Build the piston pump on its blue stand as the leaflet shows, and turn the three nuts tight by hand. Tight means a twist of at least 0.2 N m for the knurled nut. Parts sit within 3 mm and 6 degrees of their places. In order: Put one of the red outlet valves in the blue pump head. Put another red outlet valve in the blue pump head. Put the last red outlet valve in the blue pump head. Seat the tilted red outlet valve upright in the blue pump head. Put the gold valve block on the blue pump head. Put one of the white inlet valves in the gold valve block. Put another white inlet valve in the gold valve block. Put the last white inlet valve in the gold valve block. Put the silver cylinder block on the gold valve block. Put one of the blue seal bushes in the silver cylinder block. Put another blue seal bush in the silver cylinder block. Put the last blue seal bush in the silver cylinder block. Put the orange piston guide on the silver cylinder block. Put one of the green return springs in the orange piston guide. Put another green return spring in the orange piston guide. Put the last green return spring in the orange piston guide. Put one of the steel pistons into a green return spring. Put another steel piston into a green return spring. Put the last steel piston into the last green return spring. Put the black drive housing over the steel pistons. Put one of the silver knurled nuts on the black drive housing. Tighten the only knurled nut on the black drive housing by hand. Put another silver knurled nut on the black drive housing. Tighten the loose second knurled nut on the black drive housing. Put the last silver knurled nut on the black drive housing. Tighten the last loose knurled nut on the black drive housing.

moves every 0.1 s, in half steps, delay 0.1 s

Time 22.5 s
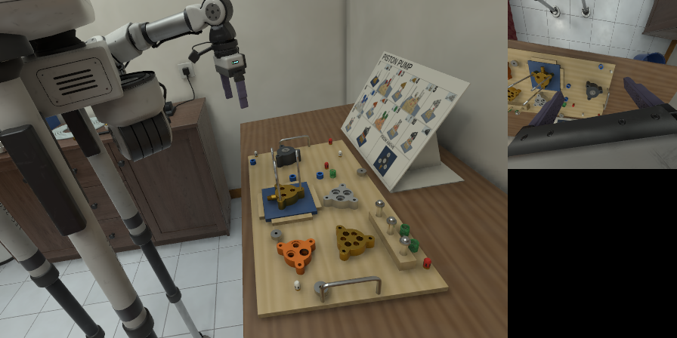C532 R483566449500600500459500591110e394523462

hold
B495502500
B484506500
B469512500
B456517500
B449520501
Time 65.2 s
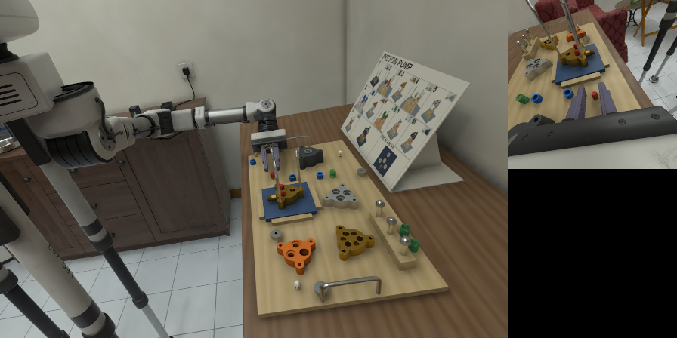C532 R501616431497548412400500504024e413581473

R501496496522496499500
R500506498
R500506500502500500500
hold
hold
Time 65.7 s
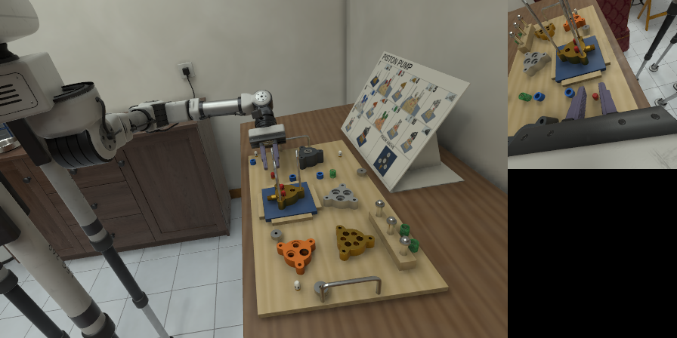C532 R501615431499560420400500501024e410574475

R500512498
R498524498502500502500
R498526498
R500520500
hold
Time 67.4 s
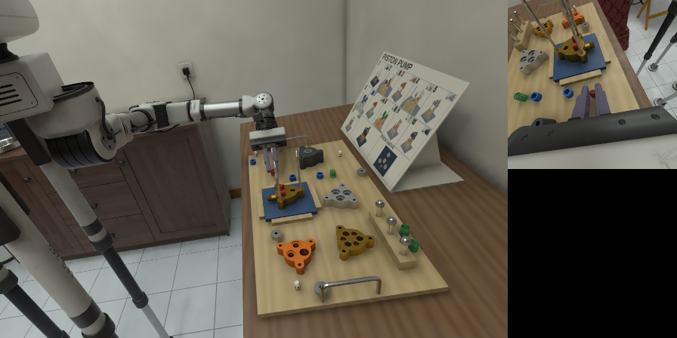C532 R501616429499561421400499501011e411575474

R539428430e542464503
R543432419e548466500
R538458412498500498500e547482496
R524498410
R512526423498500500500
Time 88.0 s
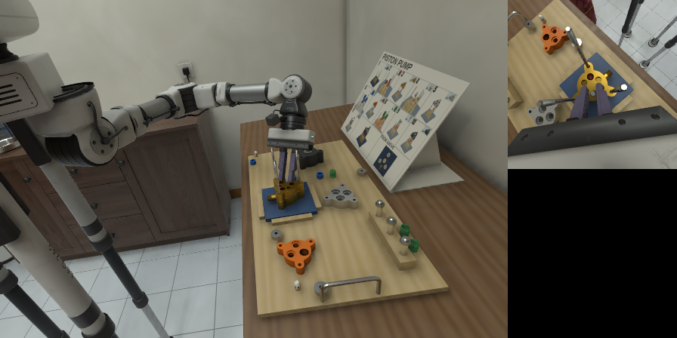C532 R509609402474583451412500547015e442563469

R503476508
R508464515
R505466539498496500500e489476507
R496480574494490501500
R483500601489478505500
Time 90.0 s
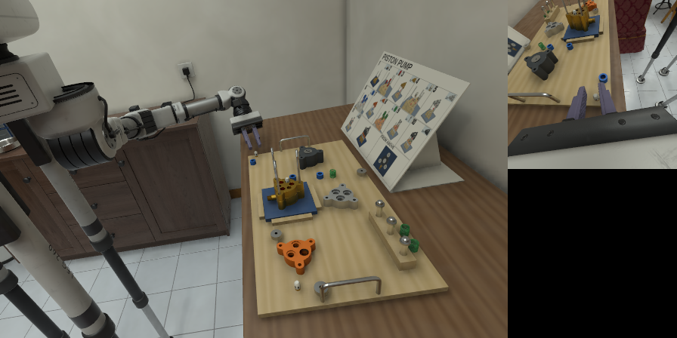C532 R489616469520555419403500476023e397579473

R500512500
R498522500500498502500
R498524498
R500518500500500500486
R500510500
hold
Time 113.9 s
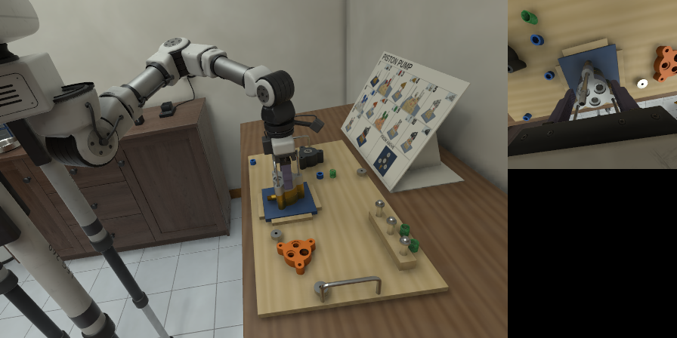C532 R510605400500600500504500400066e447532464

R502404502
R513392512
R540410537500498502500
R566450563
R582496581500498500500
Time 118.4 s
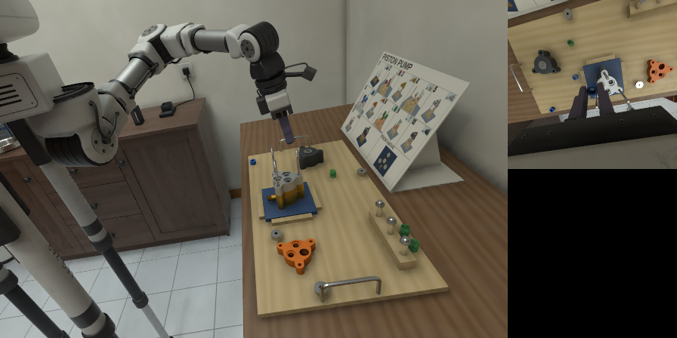C532 R513582406518598501505500400018e434523466

R469584476e502542512
R489576491e507534507
R499554496
R500534498
R500514500
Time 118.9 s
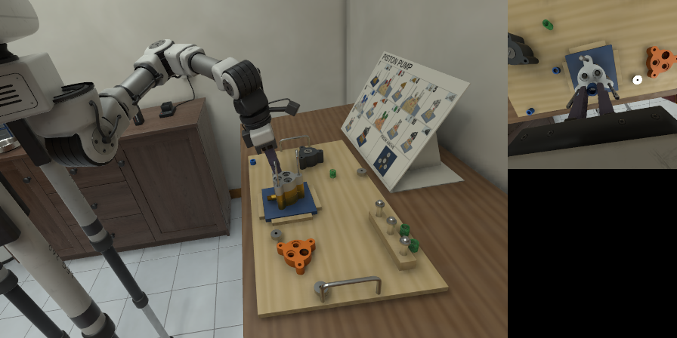C532 R505598400520598501505500400018e435533469

hold
hold
R498504500
R498508500
R498510500
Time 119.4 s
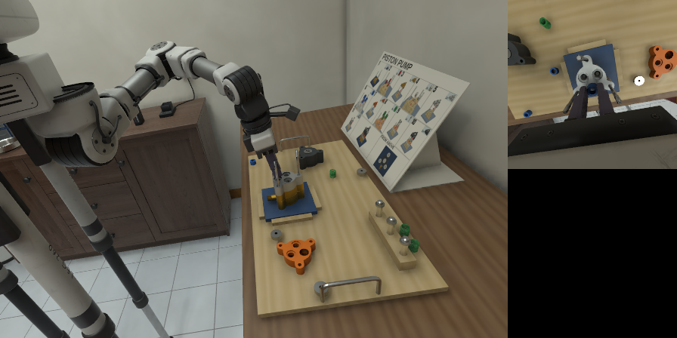C532 R505600400520598501505500400018e435534469

R500508500
R498506500502500502500
R498504500501500506500
R498504500500500516500
R500504500499500526500
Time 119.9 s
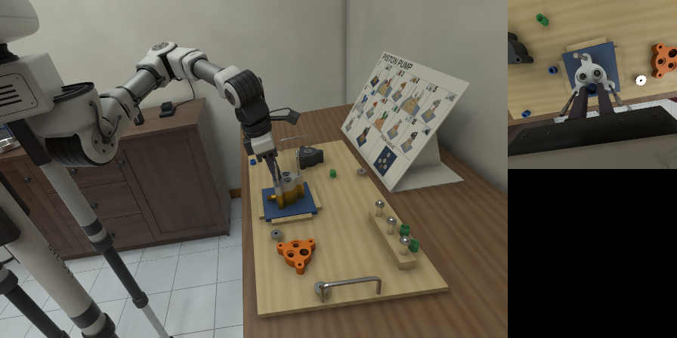C532 R504602400518598501505500400018e436534469

R502506500499500526500
R502506500498500518500
R500502500499500510500
hold
hold
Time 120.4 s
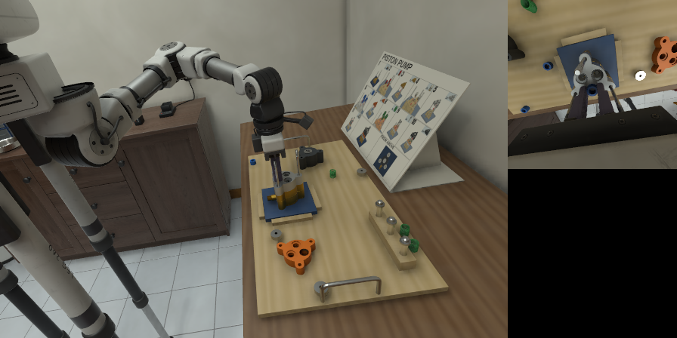C532 R505603400501600500505500400018e443535467

R500500500500500500510
R500500500500500500505
hold
hold
hold
hold
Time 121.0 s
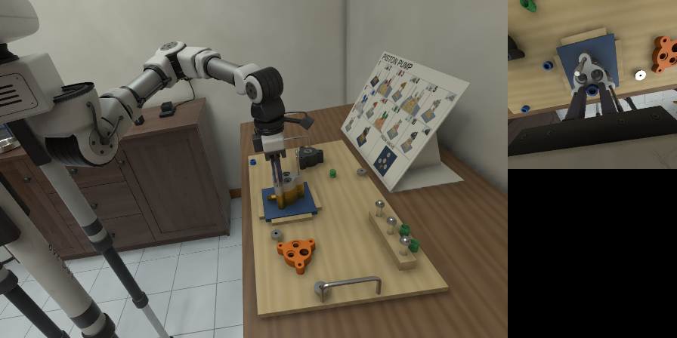C532 R505603400500600500505500400023e443535467

R500496500
R500476500
R500450500
R502420500500496500500
R503402506500490500500
R512420530500470500500
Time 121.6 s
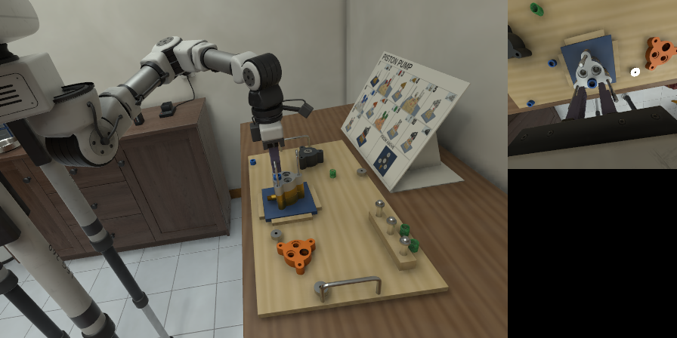C532 R505594400500600500506500400023e442530466

R523456557500448500500
R534504581500430500500
R538540594500422500510
R537564591500416500500e488522513
R532578579502414500500e496530512
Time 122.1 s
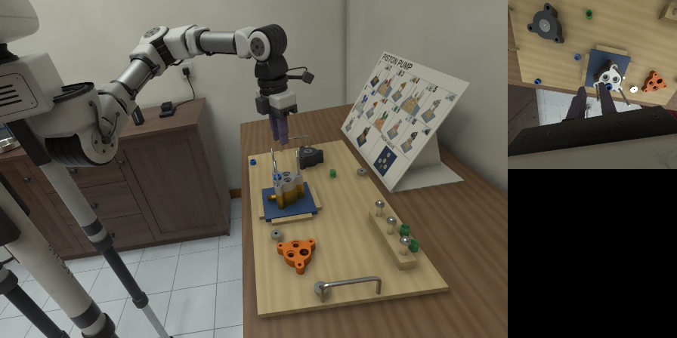C532 R511586415500600500551500414023e435525467

R520596549502420500500
R508608519500430500500
R500598502500446500500
R500580498500464498500
R500556498500480498500
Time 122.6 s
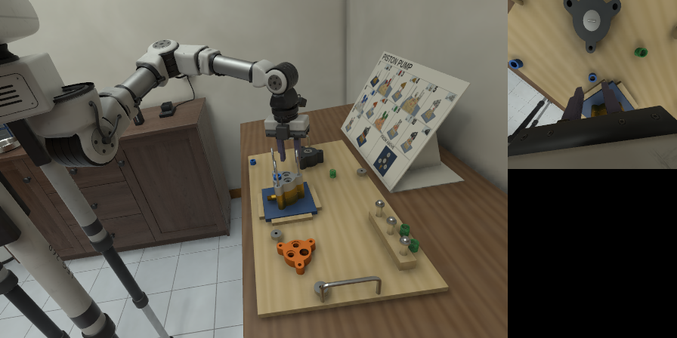C532 R516610426499600500593501464033e437533469

R500536500
R500516500
R500504500
hold
hold
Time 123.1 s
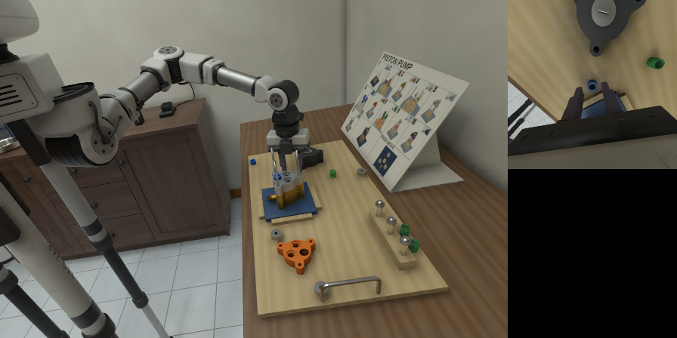C532 R516619426500600500596500472033e438537469

R500510500
R500520500502498500500
R500522500
R500516500500500500479
R500510500
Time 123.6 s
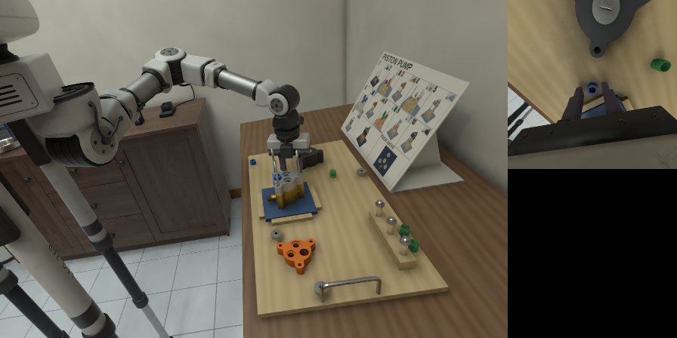C532 R516623426500600501596500473033e439538469

R500504500500500500500
hold
hold
hold
R498496500
R499476496
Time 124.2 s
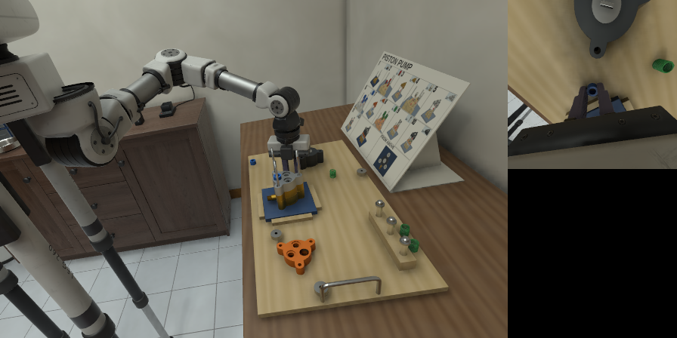C532 R516623426500600501596500473019e439539469

R498450488498504502490
R494420465490510503500
R489402444483516506500
R485392431481522510500
R485396429479524509500
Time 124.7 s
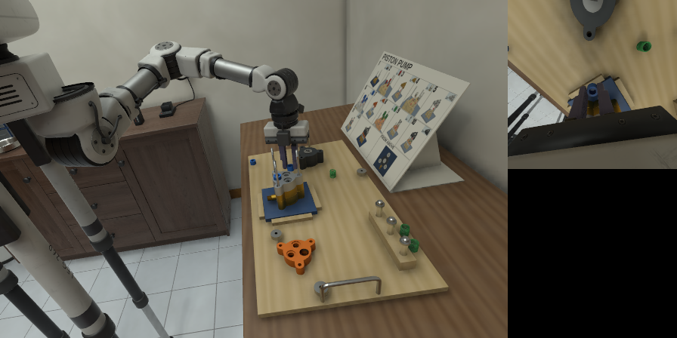C532 R514608420498600494594500467019e438533468

R485424431483518508500
R486460438487512506500
R491510459
R498544484e512528504
R500548498e507530505
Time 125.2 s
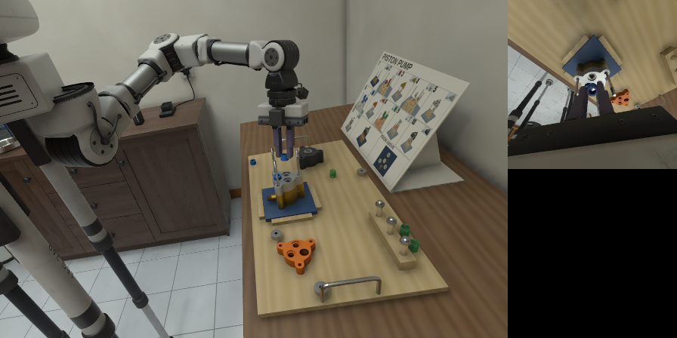C532 R511593404491598483589500454018e441530466

R500530500
R500514500
hold
hold
hold
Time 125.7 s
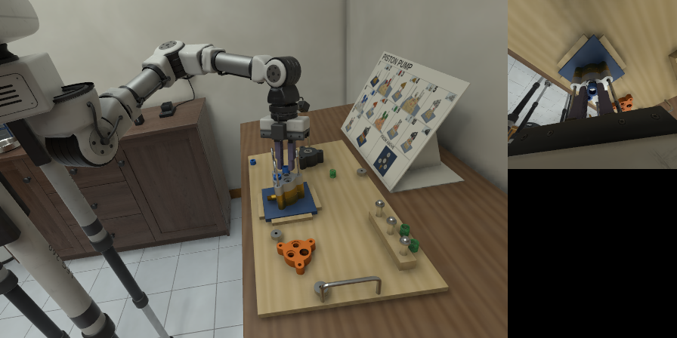C532 R511601403491598483589500454018e442534467

R500504502
R498506502
R498508502
R500508500
R502506502502500498500
R502504502506500497500
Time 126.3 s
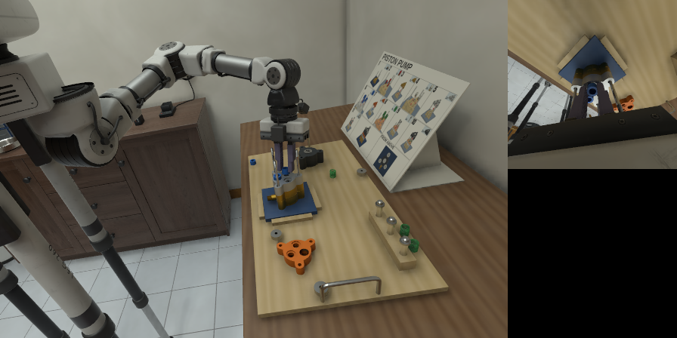C532 R510602404491598483589500454018e442535467

R500504502515500492500
R498506500522500489500
R500506500522500489500
R500506498517500492500
hold
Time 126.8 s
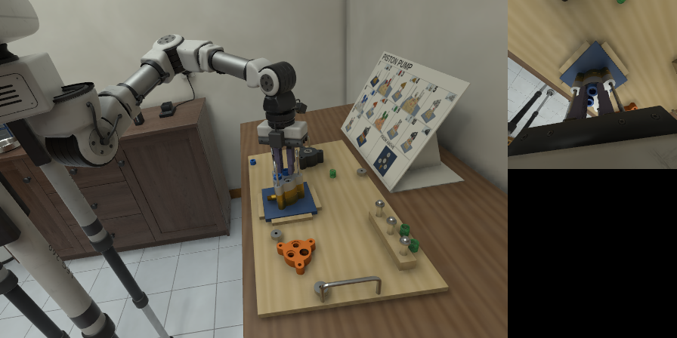C532 R510603404498600496589500454018e443529465

R498502500502500498500
hold
hold
R500502500500500500510
R500502500500500500505
hold
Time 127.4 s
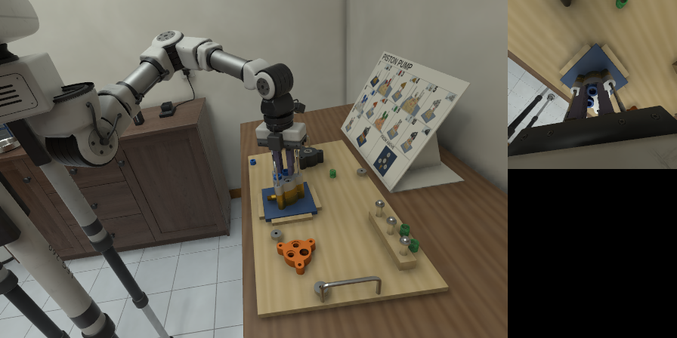C532 R510604404500600500589500454018e444528464

hold
R500496500
R500472500
R500444502
R500412500500504500500e490490501
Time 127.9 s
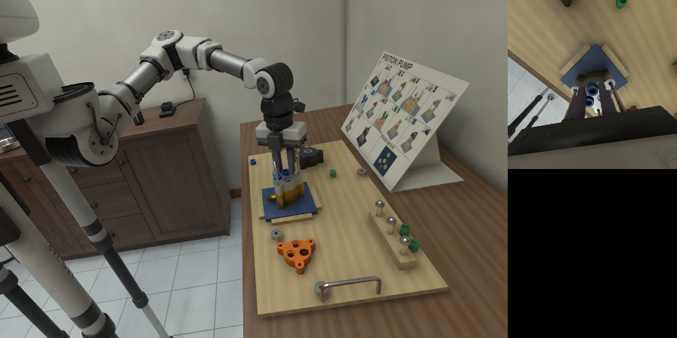C532 R510602404500600500589500454023e443527464

R499396506500510500500e487496504
R485424536500522500500e466502516
R469468571500534500510e438512528
R456516593500544502500e420536540
R452544603500550502500
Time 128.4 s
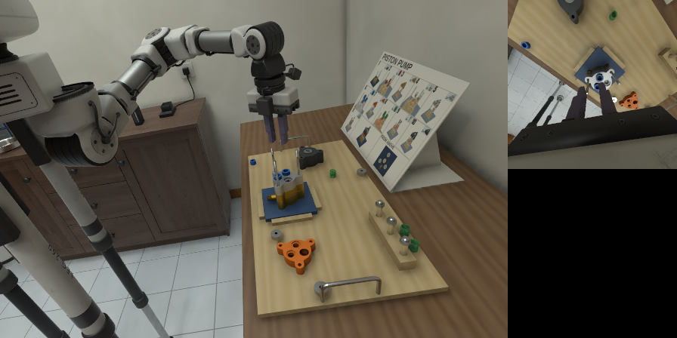C532 R507583411501600500581499442023e435526467

R452558605500554500500
R452558605500556500500
R452558607500556500500
R452558607502556500500
R452560603502552500500
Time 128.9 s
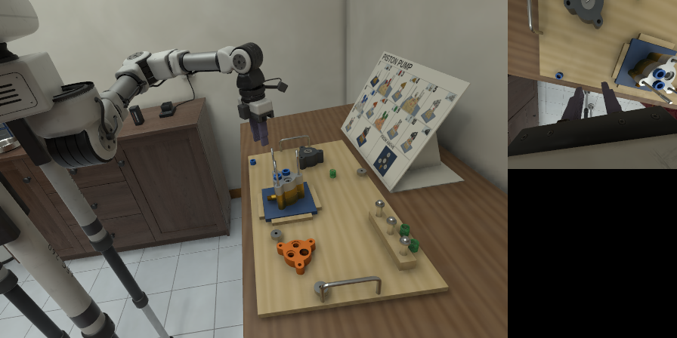C532 R495596439500600499545499411033e412539476

R455562595500546500500
R469568567500536500500
R483572536502524498500
R494558513502514500500
R499540504500506500500
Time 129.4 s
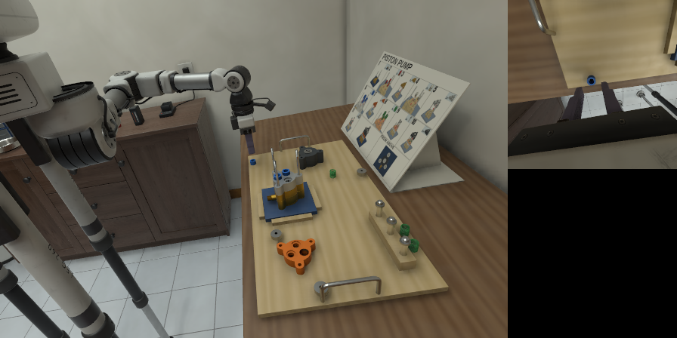C532 R486614459500600500510500401033e396550477

R502518500
R500506498
hold
hold
R500510500
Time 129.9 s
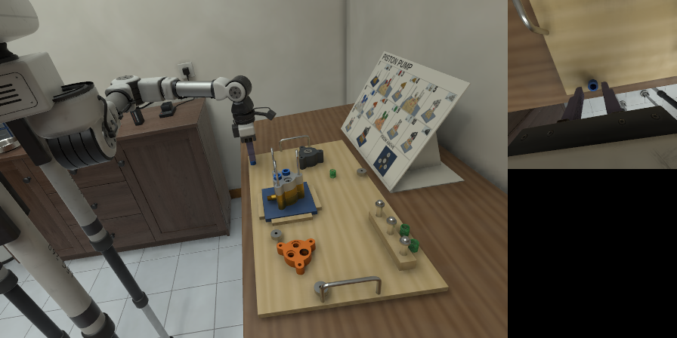C532 R486619459500600500507500400033e396552477

R500520498502500500500
R500522498
R498518500500500500479
hold
hold
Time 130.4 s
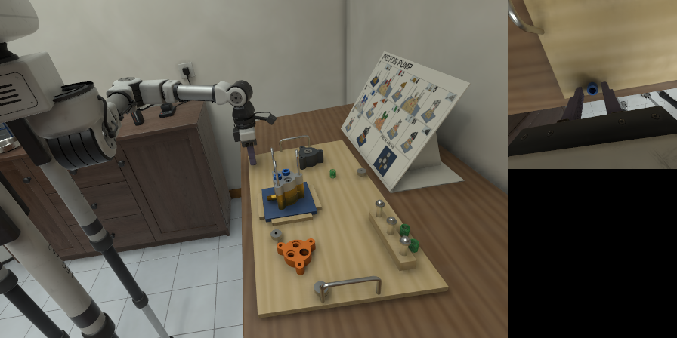C532 R486623459500600500507500400033e397554477

hold
hold
hold
R500496500
R500474500500502500500e500494502
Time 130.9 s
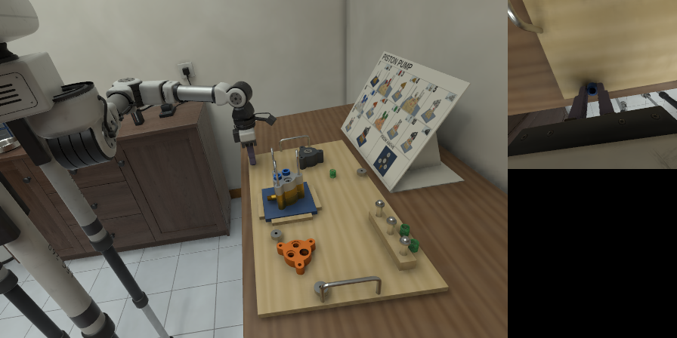C532 R486623459500600500507500400019e396554477

R502444498500508500490
R506412489501518504500
R510392471501528506500
R524400439501536508500
R536418412501542508500
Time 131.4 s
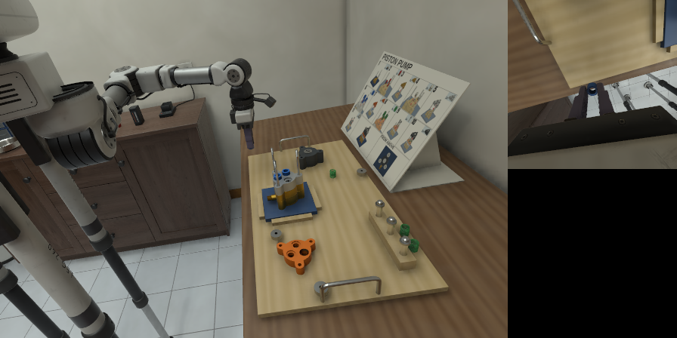C532 R487604455498600501492501400018e399546476

R542436394501548510500
R544444391501552510500
R547448389503554510500
R547446389505554509500
R547446389505552509500
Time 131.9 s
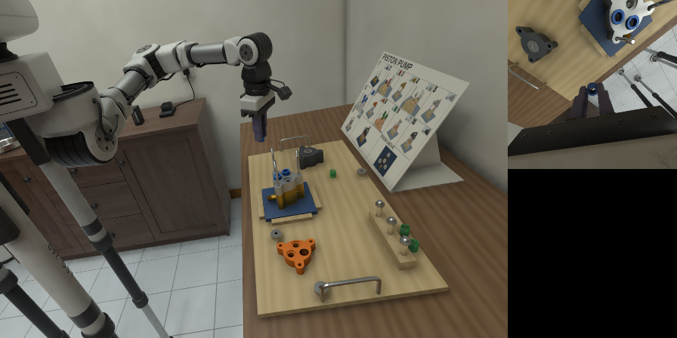C532 R498587427490599506449500414018e424534473

R547450389505548507500e614472448
R547464389505544507500
R546488395505540505500
R532542427504530502500
R517590464502522502500
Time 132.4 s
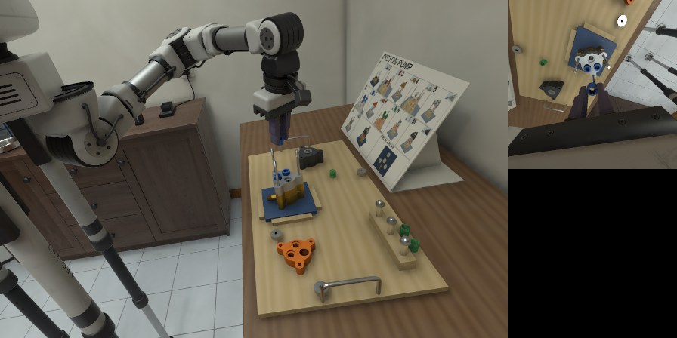C532 R510579399489598516419500441018e453527459

R505602493
R500582498
R498554500
R498532500
R500514502
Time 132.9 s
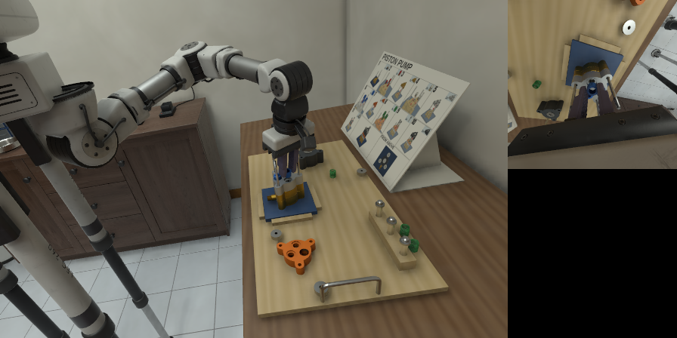C532 R511600396489598517416500446018e460536457

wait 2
R500500500
hold
R500504500
R500506502
R500508502500502498500
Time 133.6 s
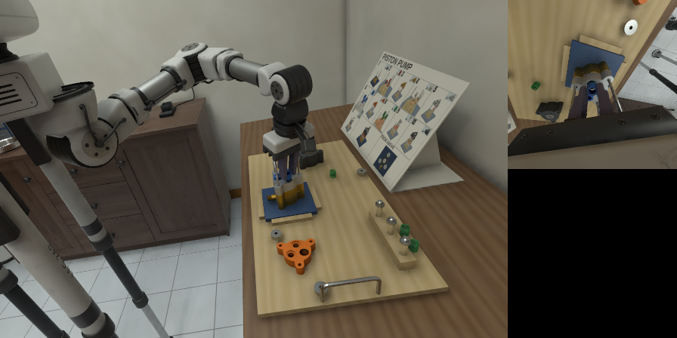C532 R511601396489598517416500446018e459537457

R500508500
R500506498498500498500
R502504496492500497500
R502504498485500490500
R500504500480500485500
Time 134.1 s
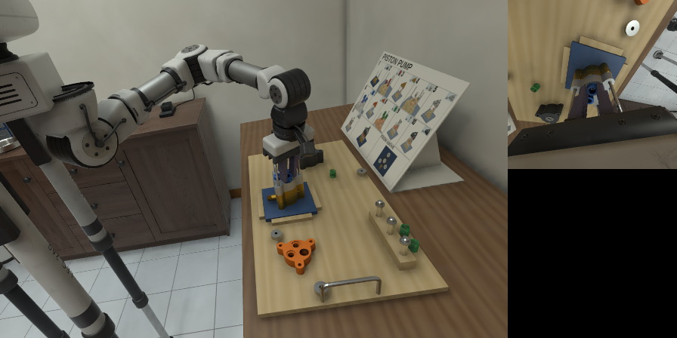C532 R511603396491598515415500447018e459539458

R498506502479500487500
R498506502483500490500
R500504502491500495500
hold
R500504500
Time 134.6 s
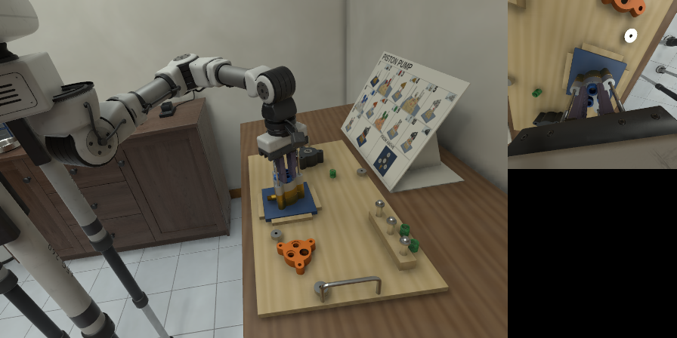C532 R511603397501600500415501447018e450544465

hold
hold
R500502500500500500500
R500500500500500500510
R500500500500500500506
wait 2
R500496500
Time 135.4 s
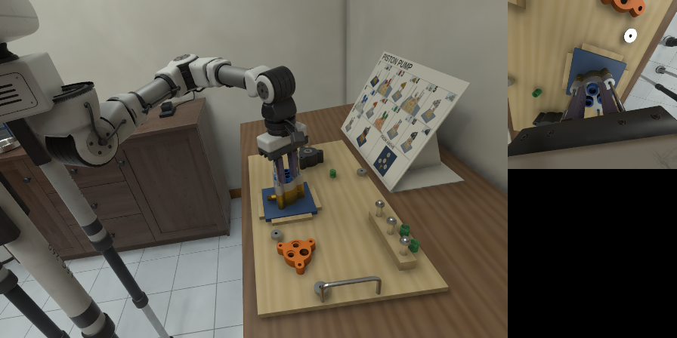C532 R511603397500600500415501447028e450544465

R500476500
R500448500
R502416500500498500500
R501400494500496500500e501456490
R498426467500488500500
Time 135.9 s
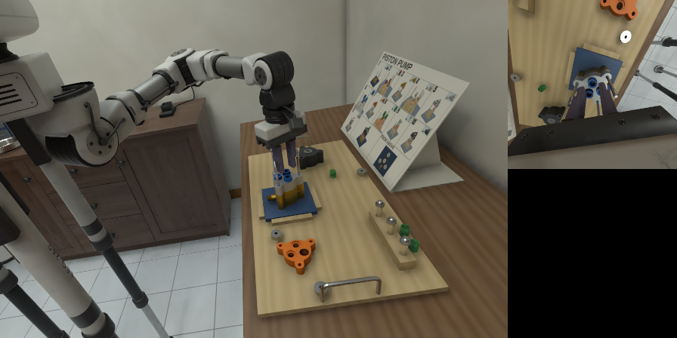C532 R511593397501600500416501446024e449539464

R496474435500480500540
R495524411500472502540
R493556400500468502540
R493572398500468500540
R493574398500468500540
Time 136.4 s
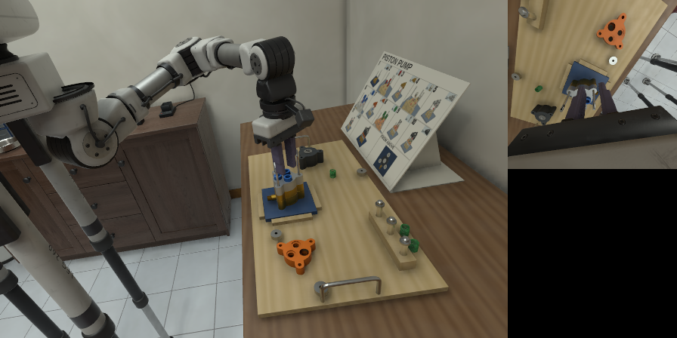C532 R510589380500600500427500431028e460534456

R493574400498468500529
R494574406498472500500e564534438
R496574435498478500500
R499570464500484500500
R500554488
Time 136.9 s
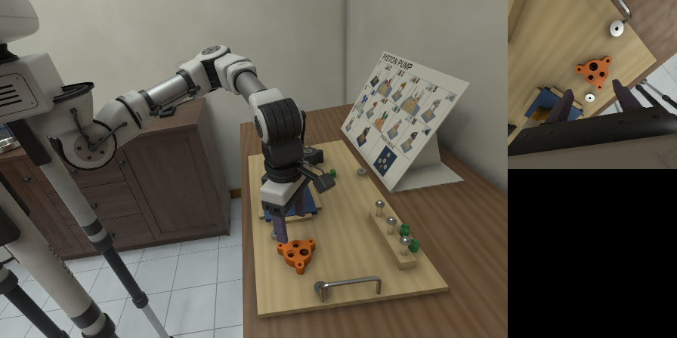C532 R508609356500600500447500415072e476540441

R499536496
R500518500
hold
hold
hold
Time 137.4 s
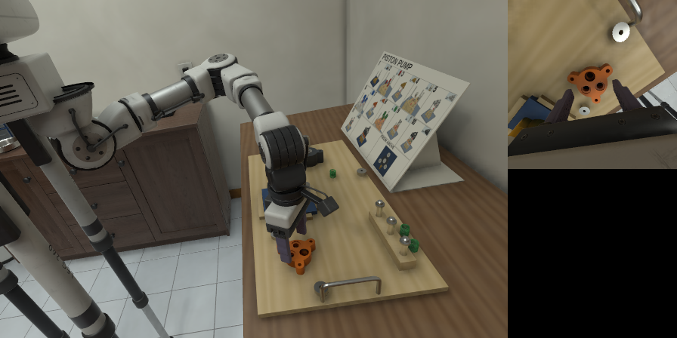C532 R508618354500600500450500413072e478544439

R500516500498498500500
R500532500
R500534500
R502524500500500498477
R500512500
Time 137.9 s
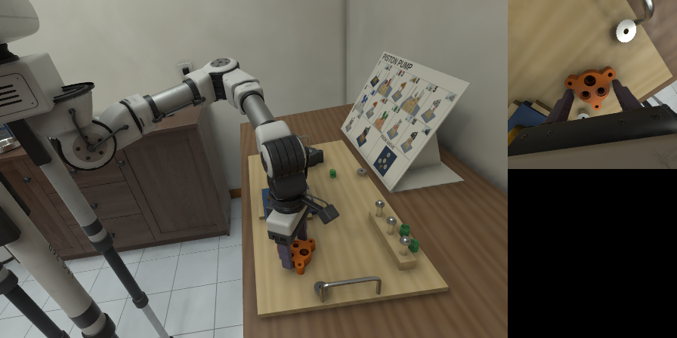C532 R508623354500600500451500413072e478547439

hold
R500500500
hold
hold
R500496500
R500474500
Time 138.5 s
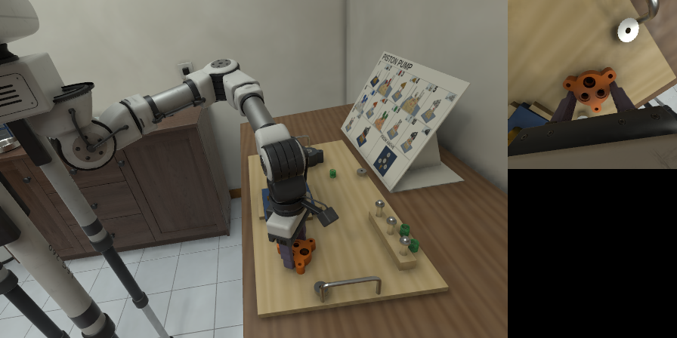C532 R508624354501600500451500413059e478548439

R500446500500502500500
R500412502500508500500
R500386502500516500500
R500372502500520500500
R499372510502524500500
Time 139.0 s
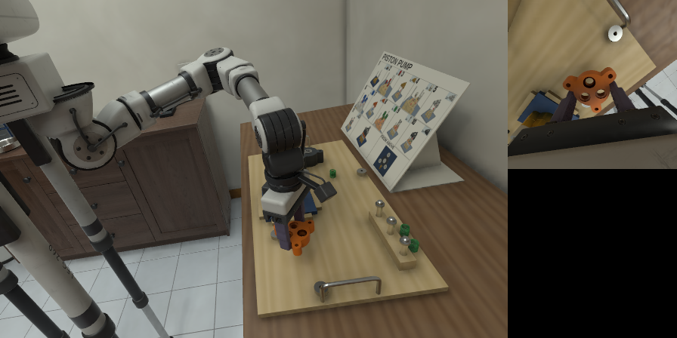C532 R508607355501600499446500416059e476539441

R497388540502526500500e466462528
R495412574500526502500
R490446606500526502500
R488472622500526500500
R488486627500526500500
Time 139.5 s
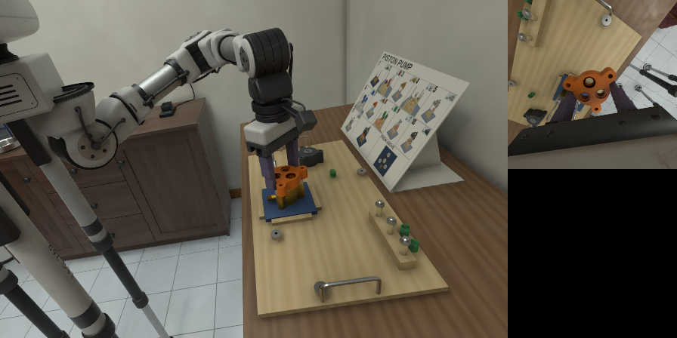C532 R507581368501600499428500430059e465530450

R488488625502522500500
R490492610502518502500
R493496588502512500500
R495508556502508500500
R496516528500504500500
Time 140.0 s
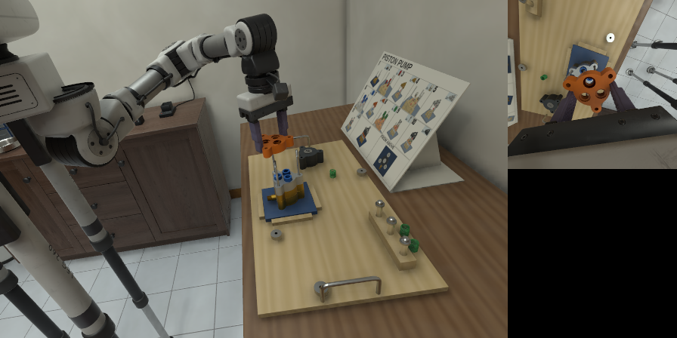C532 R504578398500600499417500444059e444535466

R499520510
R501516504
hold
hold
hold
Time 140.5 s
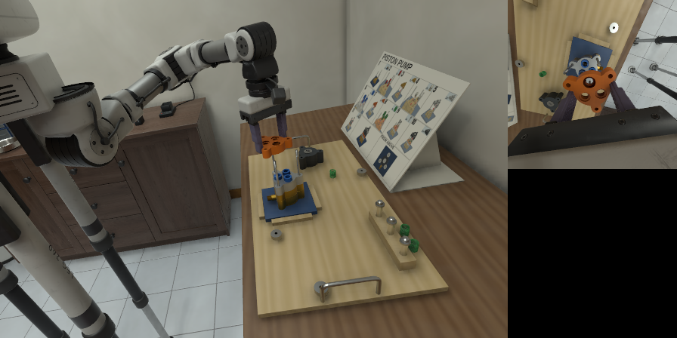C532 R504582402500600499416500446059e442538468

R515504496
R527510493502502500500
R523512495
R510512497
R502510500
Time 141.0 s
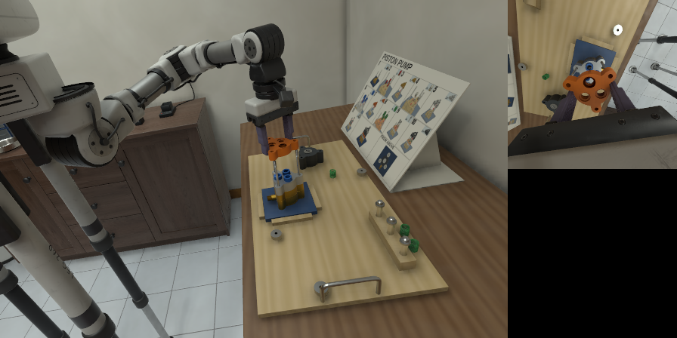C532 R508584401500600500415500447059e445538466

R500510500
hold
R500502500
hold
hold
R500520500
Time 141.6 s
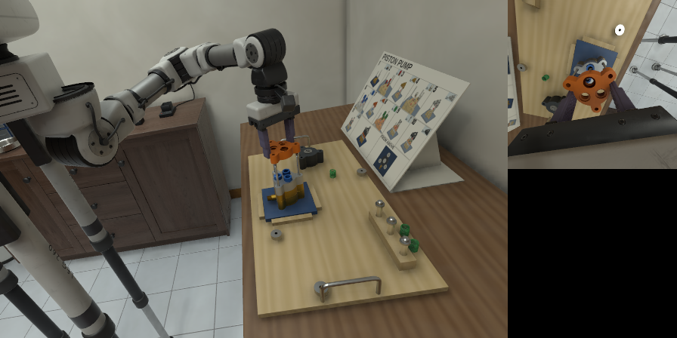C532 R508586401500600500416500447059e445539466

R500540500
R500556500
R500558502e501540504
R500550500e499536506
R498536500e500522502
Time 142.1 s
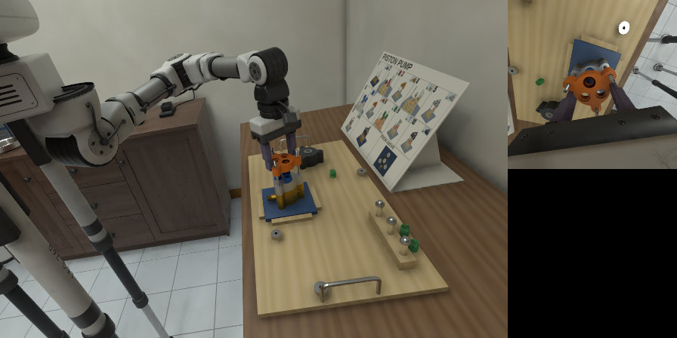C532 R508596401500600500416500446059e445545467

R498526500500500500500e500510500
R500520500
R500516500
hold
R500516500
